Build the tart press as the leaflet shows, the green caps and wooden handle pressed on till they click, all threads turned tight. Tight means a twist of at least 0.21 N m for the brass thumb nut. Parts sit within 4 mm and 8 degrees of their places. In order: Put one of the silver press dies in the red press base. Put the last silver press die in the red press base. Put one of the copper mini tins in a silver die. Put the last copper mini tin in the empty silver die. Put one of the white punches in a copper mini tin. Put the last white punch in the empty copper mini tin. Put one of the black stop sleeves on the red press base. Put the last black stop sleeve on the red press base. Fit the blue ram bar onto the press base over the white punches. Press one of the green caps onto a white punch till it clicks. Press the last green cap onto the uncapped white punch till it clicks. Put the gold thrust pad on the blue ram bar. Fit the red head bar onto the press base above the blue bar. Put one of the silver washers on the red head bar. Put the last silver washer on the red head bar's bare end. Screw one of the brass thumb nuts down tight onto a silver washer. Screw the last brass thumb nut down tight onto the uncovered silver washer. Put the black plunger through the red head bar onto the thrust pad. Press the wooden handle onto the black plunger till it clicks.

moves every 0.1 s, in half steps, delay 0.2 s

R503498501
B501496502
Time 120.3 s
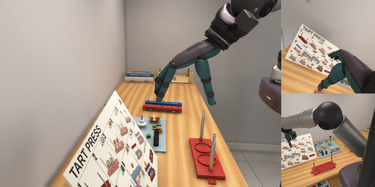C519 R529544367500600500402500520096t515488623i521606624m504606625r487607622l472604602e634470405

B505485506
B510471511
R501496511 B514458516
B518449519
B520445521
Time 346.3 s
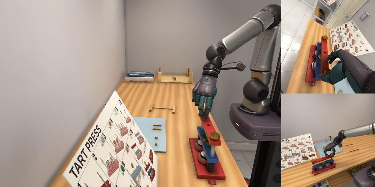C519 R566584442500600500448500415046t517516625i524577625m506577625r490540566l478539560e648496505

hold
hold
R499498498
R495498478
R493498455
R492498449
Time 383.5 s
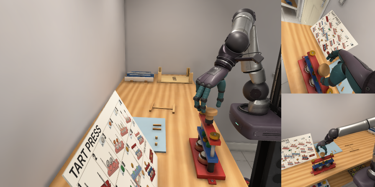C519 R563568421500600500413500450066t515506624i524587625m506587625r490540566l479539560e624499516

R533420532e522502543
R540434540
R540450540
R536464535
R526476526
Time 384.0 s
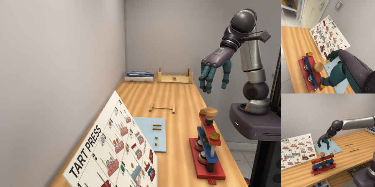C519 R569553427500600500413500450066t515506624i524587625m506587625r490540566l479539560e628500525

hold
hold
hold
hold
hold
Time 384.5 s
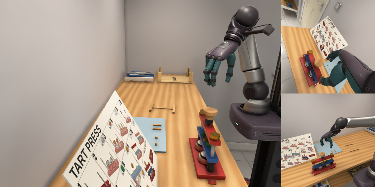C519 R572550430500600500413500450066t515506624i524587625m506587625r490540566l479539560e628501529

hold
hold
hold
hold
hold
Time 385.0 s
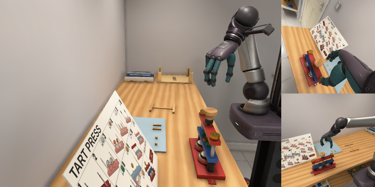C519 R572550430500600500413500450066t515506624i524587625m506587625r490540566l479539560e628501529

hold
hold
hold
hold
hold
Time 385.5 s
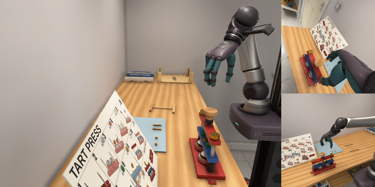C519 R572550430500600500413500450066t515506624i524587625m506587625r490540566l479539560e628501529

done
